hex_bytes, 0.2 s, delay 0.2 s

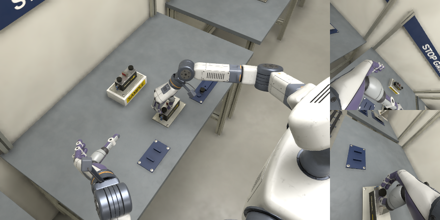R -8 1095 783, 0 100 1, -93 1 -37, 28, tips 15 25 125, 24 68 125, 7 68 125, -10 40 64, -22 40 58. L -190 732 413, 15 25 96, 92 -39 -4, 96, tips 15 12 123, 21 -106 124, 4 -106 125, -13 -107 122, -28 -104 102. Camera 1175, 0 82 58, 100 0 0

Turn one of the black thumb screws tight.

8038058037F88002D0B678008008008008008008008008008007FF80D800800800800800800800800800000800800800800800800800800800800800800800800800
